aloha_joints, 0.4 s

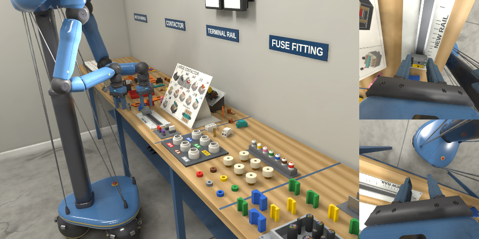R joints -32 -32 129 0 -98 -16, 216 -132 951, 0 0 -100, -74 67 0, 41. L joints -48 12 85 0 -98 152, 371 -106 933, 0 0 -100, -97 -24 0, 41. Torso joints 833. Base. Camera 251 -2064 1623, 14 91 -38, 98 -19 -8
[-0.833, 0.215, 1.489, 0.004, -1.704, 2.644, 0.44, -0.552, -0.557, 2.260, -0.002, -1.702, -0.280, 0.44, 0.833, 0.000, 0.000, 0.000]

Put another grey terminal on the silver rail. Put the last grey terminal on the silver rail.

[-0.767, 0.195, 1.588, 0.004, -1.782, 2.309, 0.44, -0.552, -0.557, 2.259, -0.002, -1.702, -0.280, 0.44, 0.833, 0.000, 0.000, 0.000]
